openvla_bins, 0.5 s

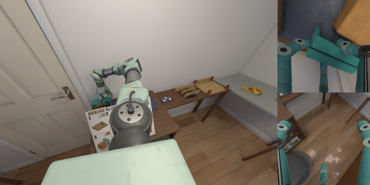R 416 277 135, 38 10 92, 67 66 -34, 142, tips 0 -82 147, 71 41 147, -71 41 147. L -287 58 802, 0 76 65, -21 64 -74, 59, tips 0 38 146, 32 -18 146, -33 -19 146. Base. Head 80 40. Camera 709, 0 -76 -65

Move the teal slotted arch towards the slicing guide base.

128 128 128 128 128 128 255 128 128 128 128 128 128 128 128 128 129 123 127 128 125 126 79 128 128 128 128 128 128 128 128 128 128 128 128 128 128
